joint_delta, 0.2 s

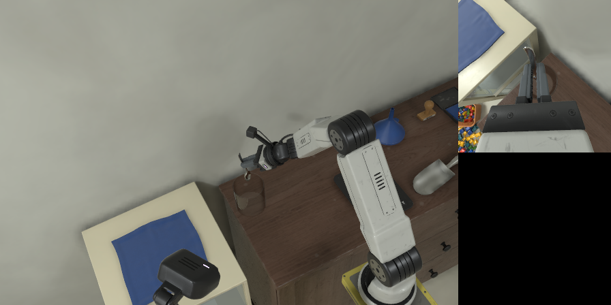R joints -2 32 115 -75 -39 39, 611 134 233, 53 63 -57, 77 -64 0, 6. Camera -254 447 1454, 59 -18 -78, -42 -90 -11

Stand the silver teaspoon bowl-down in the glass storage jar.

R498504496503498500494
